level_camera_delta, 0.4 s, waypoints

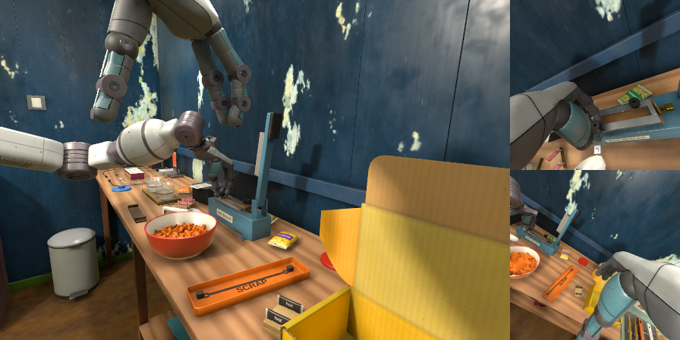R -93 -14 304, 0 100 0, 81 0 59, 119, tips 21 -14 152, 30 130 154, 6 130 155. L -116 239 872, 1 100 0, -55 0 -83, 13, tips 22 -41 153, 34 -75 154, 9 -74 154. Base. Camera 345, 0 18 98, 100 -2 0

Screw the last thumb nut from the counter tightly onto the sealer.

R501500501t500500500 L502501499500500501488t503481494i498510497m499509496 B500500500
